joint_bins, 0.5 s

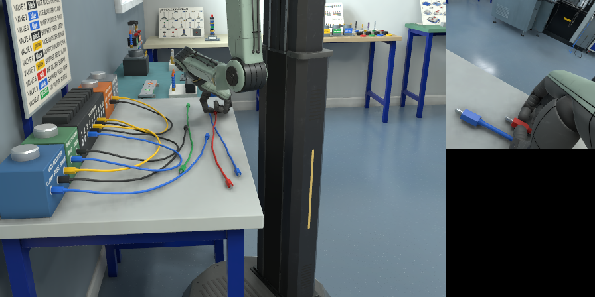R joints 82 -12 108 -36 -98 117, -6 -332 851, -2 -27 -96, -95 30 -6, 1, tips 22 40 128, 24 68 130, 8 52 88, -13 49 78. Torso joints 768. Base. Camera 734 1251 1357, -41 -84 -35, -90 44 -1

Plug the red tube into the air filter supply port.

128 129 150 126 110 114 0 128 128 128 128 128 128 128 129 124 128 129 124 128 128 128 128
